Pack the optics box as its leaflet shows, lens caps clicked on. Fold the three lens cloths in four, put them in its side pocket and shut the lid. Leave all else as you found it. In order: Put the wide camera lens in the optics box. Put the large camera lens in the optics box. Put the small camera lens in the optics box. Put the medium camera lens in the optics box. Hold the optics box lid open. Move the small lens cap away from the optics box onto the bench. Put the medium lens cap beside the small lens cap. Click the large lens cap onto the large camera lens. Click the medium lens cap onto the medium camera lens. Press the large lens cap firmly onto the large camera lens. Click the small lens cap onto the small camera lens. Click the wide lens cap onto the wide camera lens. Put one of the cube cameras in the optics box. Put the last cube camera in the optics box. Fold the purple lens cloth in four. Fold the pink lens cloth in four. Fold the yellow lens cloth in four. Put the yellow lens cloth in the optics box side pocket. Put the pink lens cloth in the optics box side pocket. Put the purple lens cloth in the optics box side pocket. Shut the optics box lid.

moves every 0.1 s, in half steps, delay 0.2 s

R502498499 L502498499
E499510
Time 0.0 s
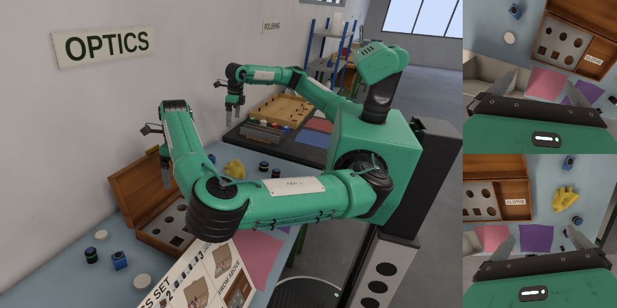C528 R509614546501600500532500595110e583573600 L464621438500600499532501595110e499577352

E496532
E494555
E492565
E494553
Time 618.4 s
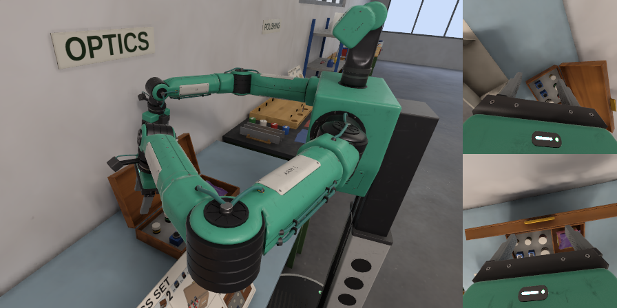C528 R428625510489599506546500589104e515570554 L444622408471595510458478588074e503564321

hold
hold
hold
R503520501500500500497
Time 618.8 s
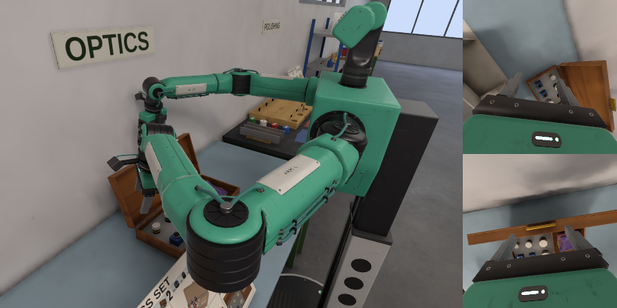C528 R427625511488599507546500589104e515570553 L444622408470595510459478588074e503564321

R503538503
R502542506
R500536506501500502494
R499528504
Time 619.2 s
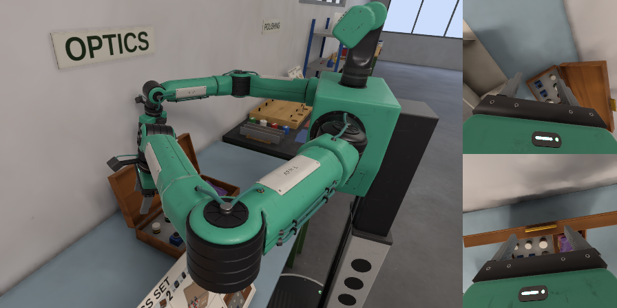C528 R426629511488599507546499589101e515573553 L444622408471595510458478588074e503564321

R501520502
R503512501
R503508501
hold
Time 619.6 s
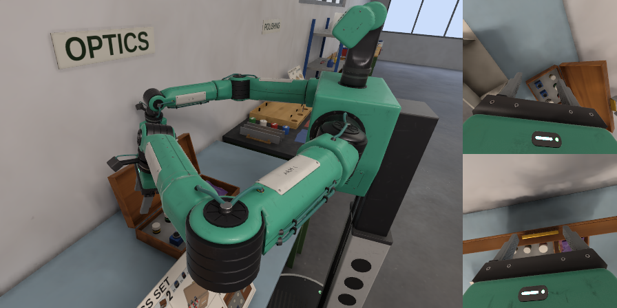C528 R426636512488599507546499589095e515576552 L444622408471595510458478588074e503564321

hold
R503498501498500501473
hold
R504498501500500500500
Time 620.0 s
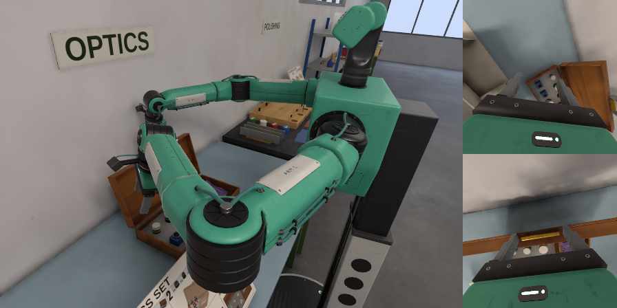C528 R426638512488599507546499589095e515577552 L444622408471595510458478588074e503564321

hold
hold
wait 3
R511494496
R521490493501500502500
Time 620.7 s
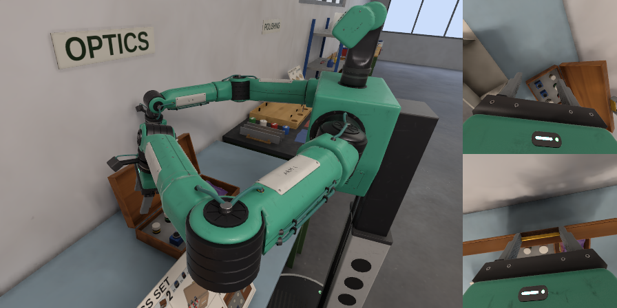C528 R426638512487599507546500589079e515577552 L444622408471595510458478588074e504564321

R533486486504500505500
R542484481504500505500
R553484475502500506500
R558484472503498508500
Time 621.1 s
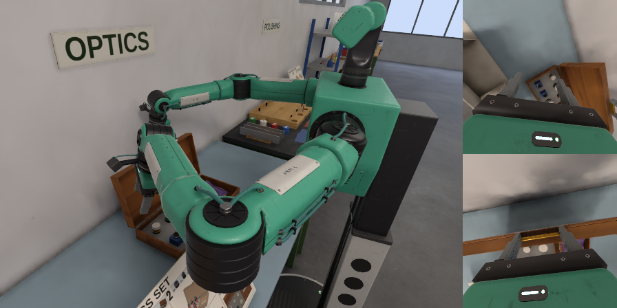C528 R430636510484598509546500589080e516576556 L444622408471595510458478588074e504564321

R564488470503500509500e513504525
R567492466503500509500
R571498465505498509500
R574504464503500509500
